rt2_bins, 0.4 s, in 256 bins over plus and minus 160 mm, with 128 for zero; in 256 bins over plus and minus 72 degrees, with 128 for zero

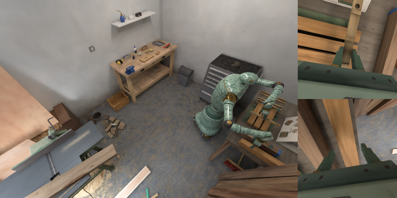R 496 -451 930, 0 0 -100, 0 -100 0, 75. L 469 -97 996, 37 0 -93, -1 -100 0, 23. Base. Camera 156 -1453 2236, -51 41 -75, 69 72 -8

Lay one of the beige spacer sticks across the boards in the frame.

0 128 128 128 128 128 128 82 128 128 81 128 128 128 255 128 128 128
